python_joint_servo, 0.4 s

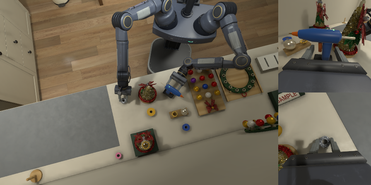R joints 29 59 16 71 131 -17 7, 684 -352 849, 56 4 -83, 8 -100 0, 37. L joints 25 88 41 109 -18 -62 113, 566 -35 897, 88 -42 -20, -43 -90 -1, 70. Torso joints 568. Base. Camera 885 -197 2039, -23 -4 -97, -17 99 0
right.servo_j([0.499, 1.038, 0.280, 1.247, 2.284, -0.299, 0.129])
right.gripper.move(0.037)
left.servo_j([0.442, 1.539, 0.724, 1.896, -0.316, -1.085, 1.967])
left.gripper.move(0.070)
torso.move(0.568)
base.move(0.000, 0.000, 0.000)

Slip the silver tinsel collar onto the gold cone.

right.servo_j([0.480, 0.816, 0.304, 1.444, 2.302, -0.359, 0.190])
right.gripper.move(0.034)
left.servo_j([0.537, 1.473, 0.702, 2.120, -0.336, -1.181, 1.936])
